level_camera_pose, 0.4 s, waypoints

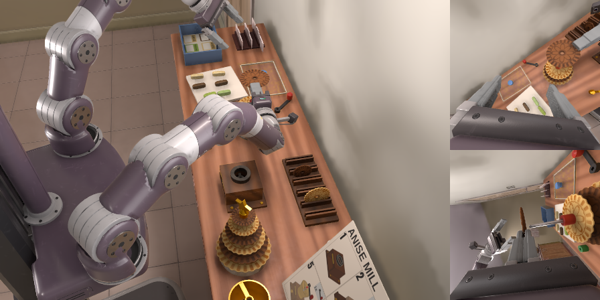R 68 824 1022, -13 0 99, 0 100 0, 4. L -3 736 1193, 64 77 1, -46 39 -79, 94. Base. Camera 1035, -2 73 68, 100 3 0
R517706506487500599500600500004 L499684548564577501454539421094 B500500500

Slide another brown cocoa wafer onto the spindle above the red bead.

R517707505487500599500600500009
